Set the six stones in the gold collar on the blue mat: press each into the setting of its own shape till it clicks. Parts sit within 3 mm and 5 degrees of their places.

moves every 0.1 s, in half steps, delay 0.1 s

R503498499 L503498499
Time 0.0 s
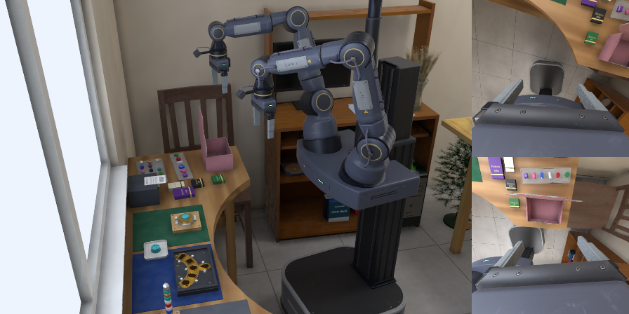C528 R480660712500600500465500594110e557595723 L520673630500600500465500594110e589594598

B503502500
B509506500
B519512500
B529519500
B539525500
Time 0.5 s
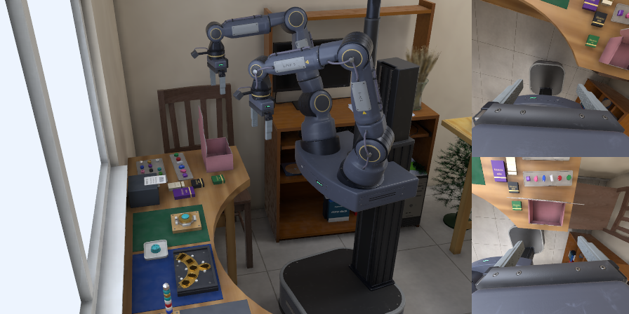C528 R475660706500600500465500594110e552595716 L516672624500600500465500594110e584594591

B545529500
B551532501
B555535501
B558537500
B560538500
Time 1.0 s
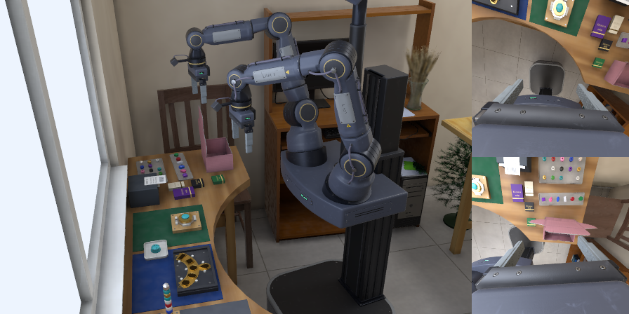C528 R456660680500600500465500593110e533595691 L497673598500600500465500594110e565594566

B558537500
B555535501
B551533501
B545529501
B538524500
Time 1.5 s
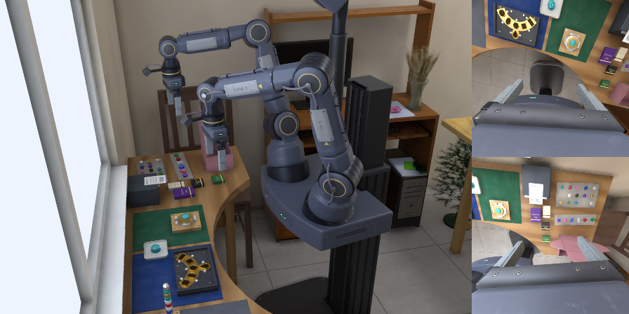C528 R436660653500600500464500593110e514595665 L477673571501600500464500593110e546594539

B530519500
B520513500
B510506500
hold
hold
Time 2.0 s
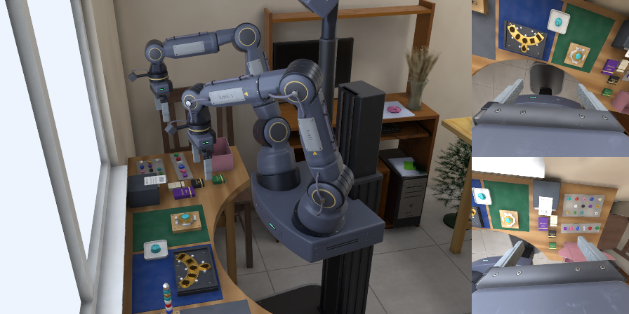C528 R430660644500600500464500593110e508595656 L471673562500600500465500593110e540594531

hold
hold
hold
hold
hold
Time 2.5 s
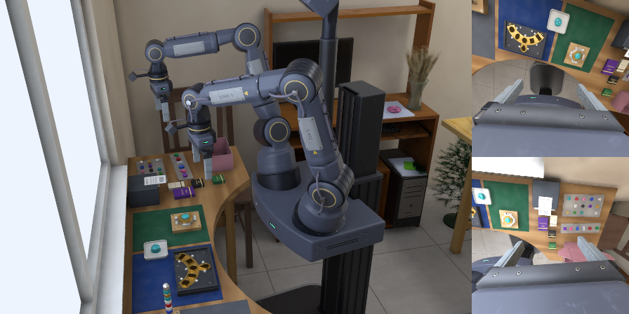C528 R430660645500600500464500593110e507595656 L471673563501600500464500593110e539594531

R501516509500508500460 L513498473
R497534520500518500460 L524500443
R495552532500530500460 L533500414
R495562540500536500500 L539498399
R494566549500538500460 L544498390
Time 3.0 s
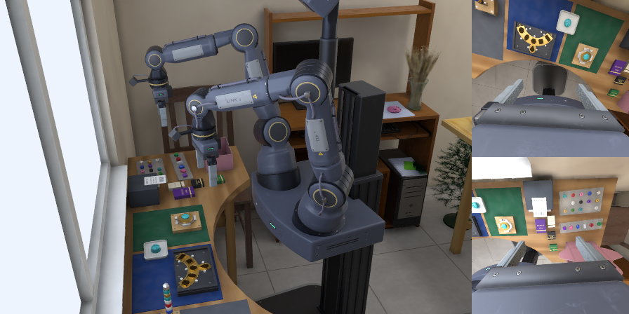C528 R428670651501600500482500598089e505596656 L476673547500600500464500593110e548593523

R495562551501538503460 L544500390
R496562554501540503460 L544500388
R497560552499538502463 L543498392
R498562554500538500500 L543498392
R498562556500538500500 L542498390
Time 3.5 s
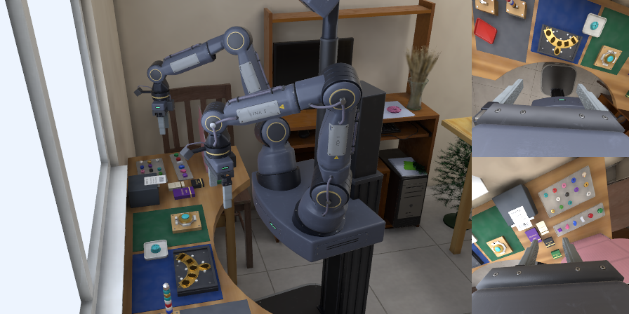C528 R427687665500600500517500599034e498598656 L487673519500600501465500594110e563593514

R498560554500538500500 L543500392
R500560555502538501500 L543500392
R504560556502540501500 L544500388
R507562555500540500500 L544498388
R507562553499538502500 L544498390
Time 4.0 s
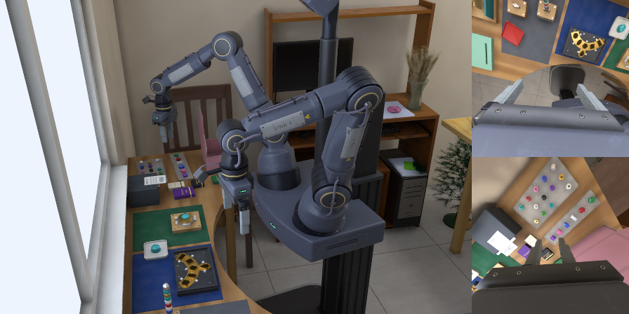C528 R427703679500600500550500587033e489603657 L498673491500600501465499594110e571594512

R507564553501538503500 L542498394
R510564550502538501500 L534500412
R513566549500540500500 L526500435
R516566546500540500500 L514500467
R517566542500538500500 L506498489
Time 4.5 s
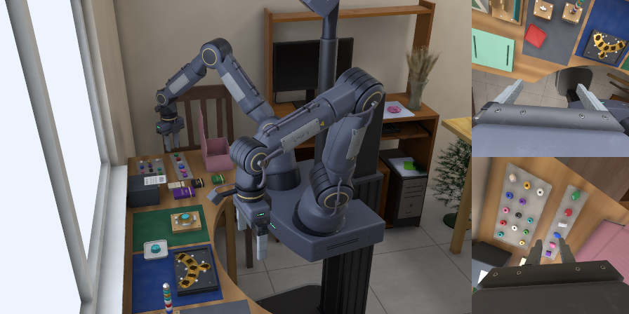C528 R429721692500600500577500564033e479611660 L506673472500600501465500594110e570594512

R520562534500532500500
R520554528501526503500
R517540518501516503500
R513528513500508500500
R509514505
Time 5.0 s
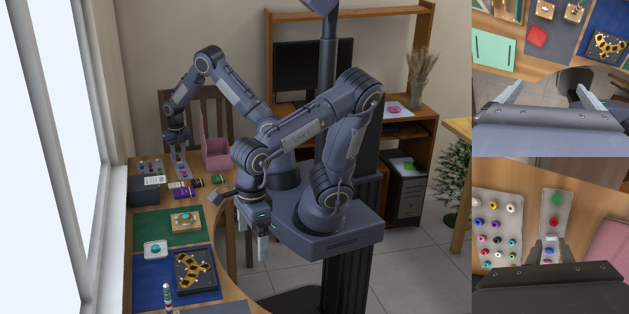C528 R433734698500600500588500548033e474617664 L506673471500600500465500594110e570594512

R504504501
hold
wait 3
R503496499
hold
L504498499
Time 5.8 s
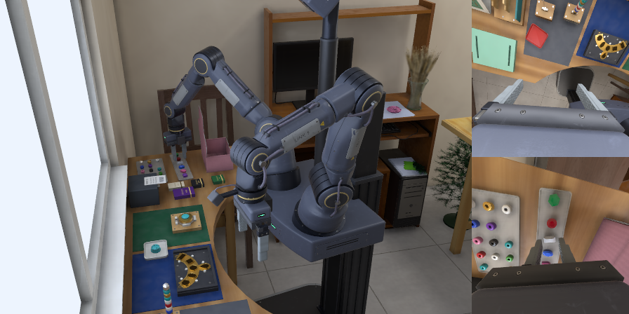C528 R433734698500600500588500548033e474618664 L505673472500600500465500593110e570594511

hold
hold
R501510498 L502500501
R501518498
R501520498
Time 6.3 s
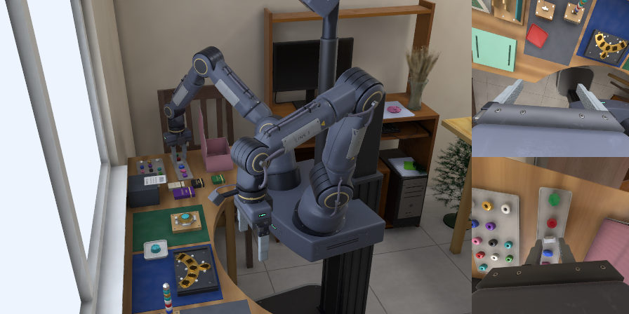C528 R433736698500600500588500548033e472619664 L506672472500600500465500593110e570594512

R502516501
R502510501
R502504501
hold
R503500499502502501467
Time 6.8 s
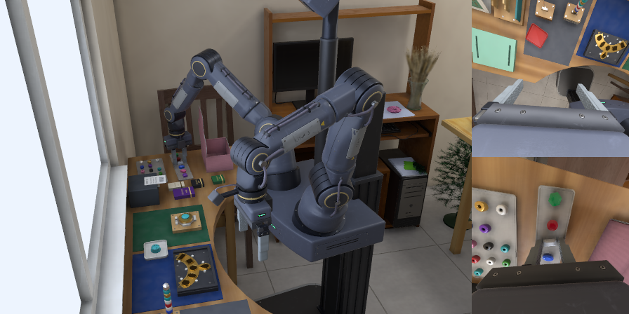C528 R433739698500600500588500548033e471620665 L506672472500600500465500593110e570594512

hold
R503498499500500500500
R502498501
hold
hold
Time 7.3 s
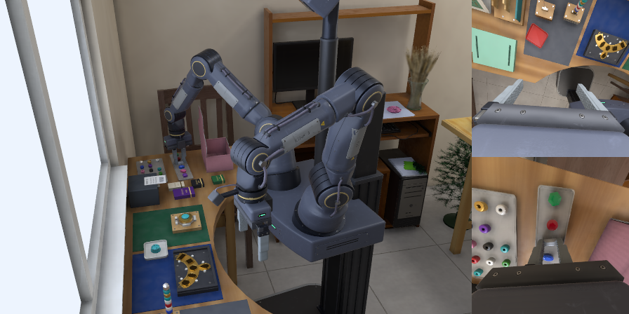C528 R433739698500600500588500547025e471620665 L506672472500600500465500593110e570594512

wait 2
R503480499
R502460494
R508450471
R516452442
R520452416
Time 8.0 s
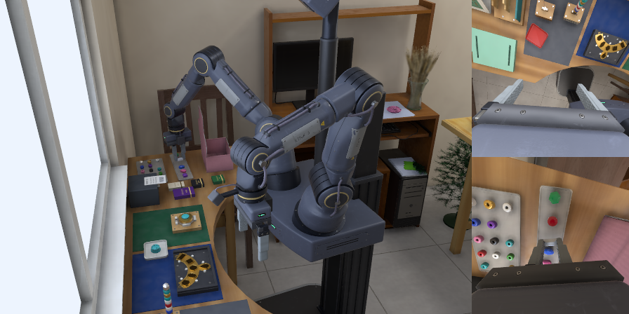C528 R434731694500600500588500547025e476613661 L506672472500600500465500593110e570594512

R520452399500496500500
R520460393500490500500
R520466391500486500500
R520470386500486500500
R517474389498486499500
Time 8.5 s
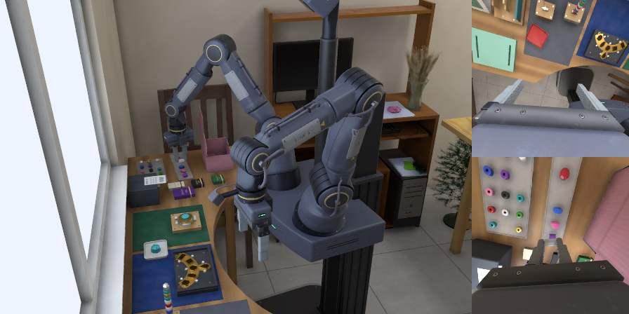C528 R439721668499600501584500554025e488602650 L506673471500600500465500593110e570594512

R515478387498486499500
R515482387498486499500
R516486385500486500500
R515488387500486500500
R514490384500486500500
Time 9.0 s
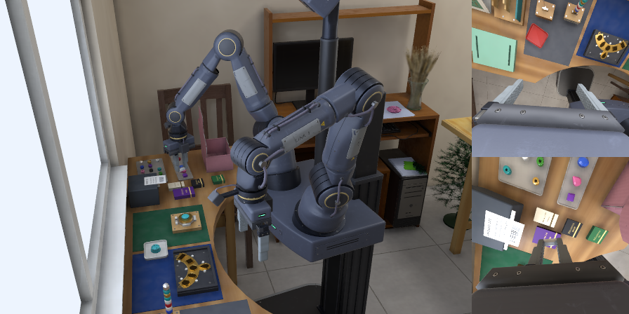C528 R443716638499600501577500564025e493598642 L506673471500600500465500593110e570594512

R513492386498486499500
R513496386498486499500
R513498382498486499500
R513500382500488500500
R512502386500488500500
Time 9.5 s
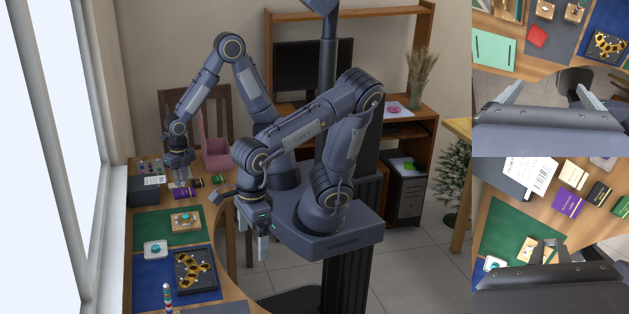C528 R446715609500600500569500573025e492598629 L506673471500600500465500593110e570594512

R512506384500488500500
R511510387498488499500
R510512385497486501500
R510514385497486501500
R510518389500486500500
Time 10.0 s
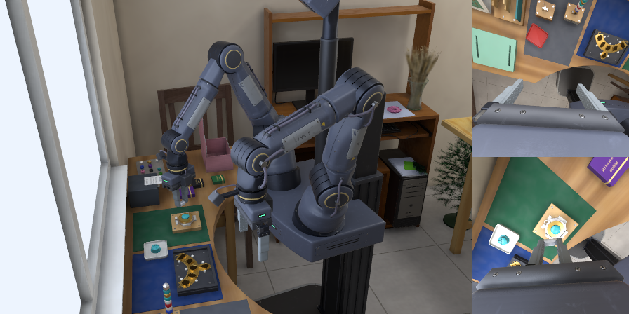C528 R449718578500600501560500580025e490602610 L506673471500600500465500593110e570594512

R510522389500488500500
R508528389498488499500
R508532395497488501500
R507536405497490501500
R507534418499490502500
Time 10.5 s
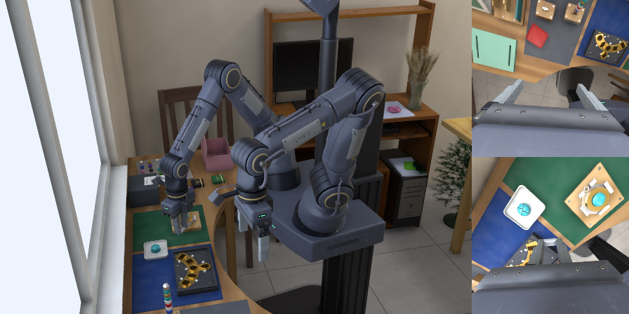C528 R451725550500600501551500586025e488613591 L506673471500600500465500593110e570594512

R504530440500492500500
R503524461498494499500
R499512483
hold
hold
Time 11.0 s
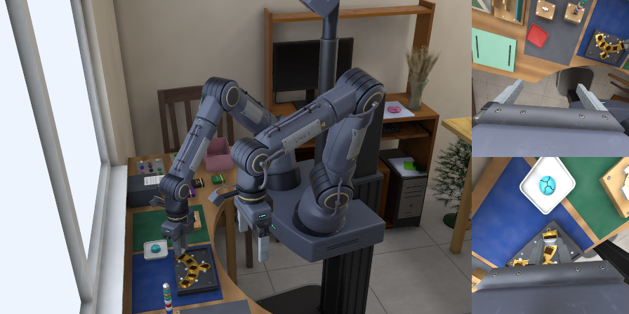C528 R452731538500600500546500589025e487619584 L506673471500600500465500593110e570594512

R501498503
hold
hold
R501498504
hold
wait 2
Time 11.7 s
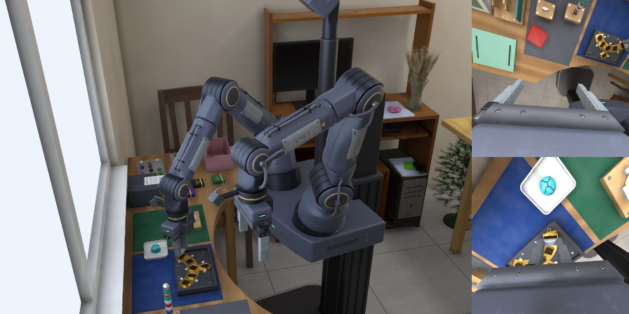C528 R452731538500600500547500589025e487619584 L506673471500600500465500593110e570594512

R503510503
R503520503500498500500
R502522505
R501516503500498500510
R501510503500500500505
hold
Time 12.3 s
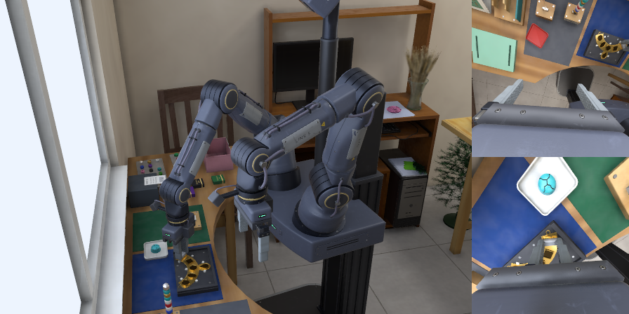C528 R452735538500600500546500589025e486621583 L506673471500600500465500593110e570594512

hold
R501498503
R502484501
R501472498
R493476485
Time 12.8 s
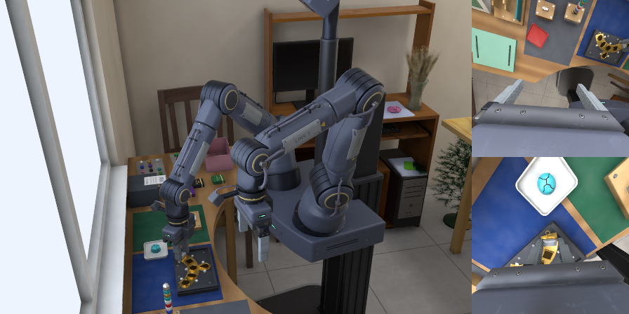C528 R452734538500600500546500589030e486620584 L506673471500600500465500593110e570594512

R485494476
R486510478
R494518492
R500526500
R501534503
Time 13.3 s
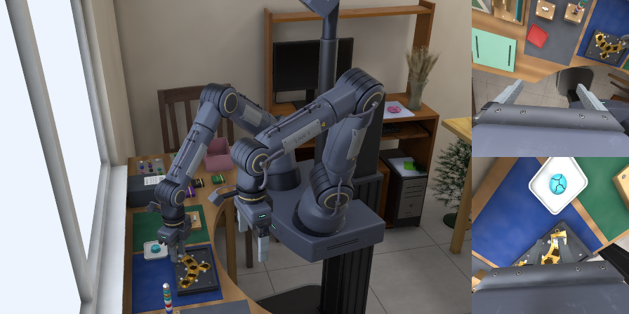C528 R449733534500600501546499589030e485624581 L506673471500600500465500594110e570594512

R501536503
hold
hold
hold
R501508503
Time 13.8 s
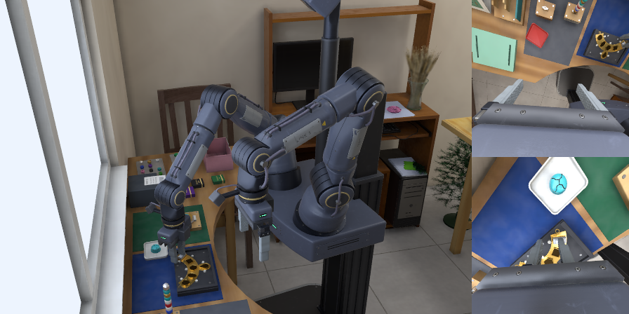C528 R449734534501600502546498589030e485625580 L506673471500600500465500593110e570594512

R501484509497500503495
R501468534495504502500
R503456565495510502500
R504460594497514501500
R501466608500516500500
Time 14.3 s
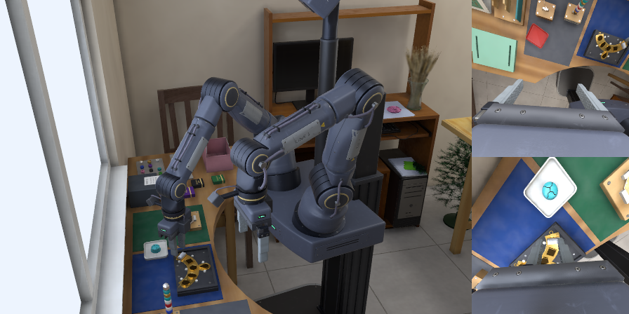C528 R450728543499600500550501587025e487615590 L506673471500600500465500593110e570595512

R500474612503516499500
R498476618503518499500
R499482616500518500500
R498484618500518500500
R500488618500516500500
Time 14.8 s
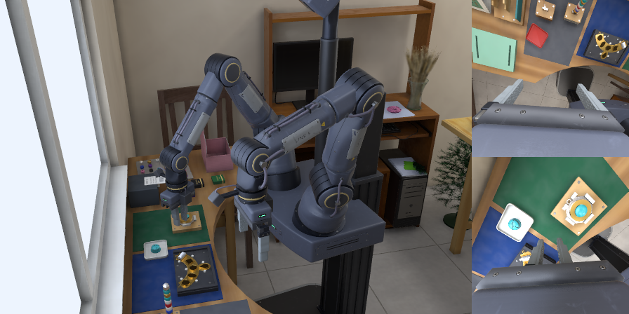C528 R449722572500600500562500578025e489604608 L506673471500600500465500593110e570594512

R499490616500516500500
R497494615500516500500
R498496618502518501500
R498500618502518501500
R496502617500518500500
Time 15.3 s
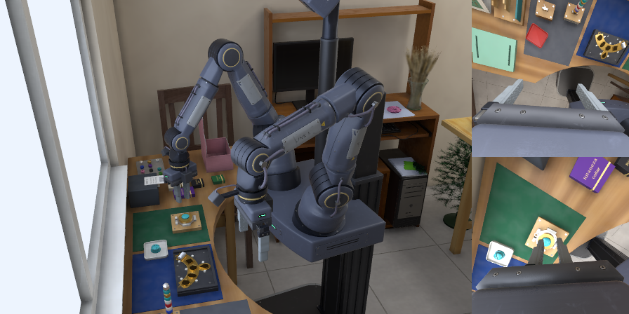C528 R448720601499600500573501568025e491599624 L506673471500600500465500593110e570594512

R494504618500516500500
R496506617501516498500
R495508614503516499500
R493512614502518501500
R493516614502518501500
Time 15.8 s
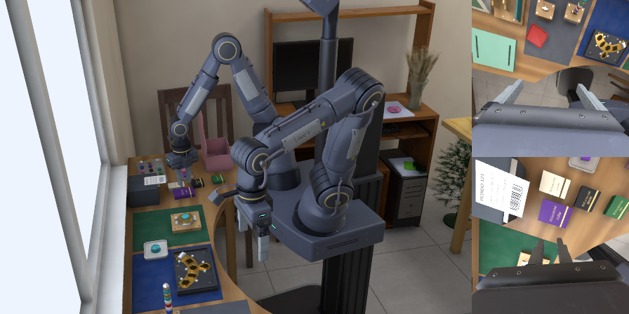C528 R446722631500600500583500556025e490599638 L506673471500600500465500593110e570594512

R492520616500520500500
R490524615500520500500
R489528606500518500500
R488532597502514501500
R489534583502512501500
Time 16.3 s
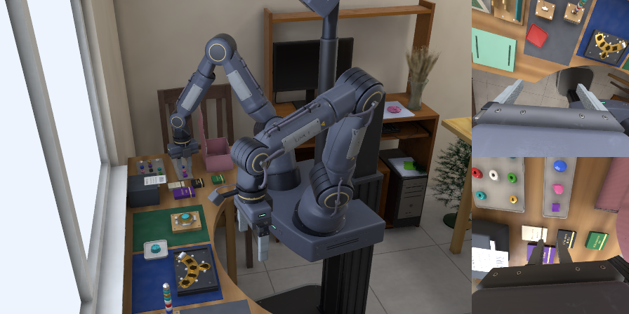C528 R443728659500600500591500542025e483605649 L506673471500600500465500593110e570594512

R491528558
R492522542
R495512520499500502500
hold
hold
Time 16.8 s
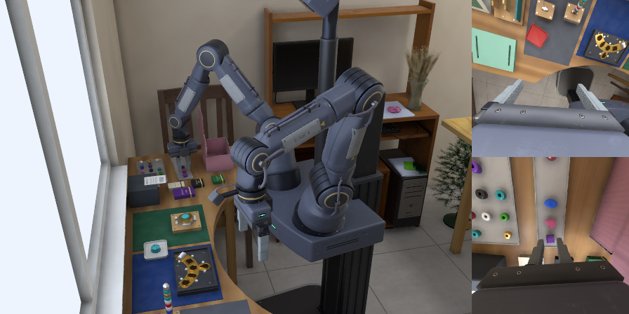C528 R441734671500600500593500538025e478609653 L506672472500600500465500593110e570594512

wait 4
R503500499
hold
hold
R500498500
R500500500
R503508499
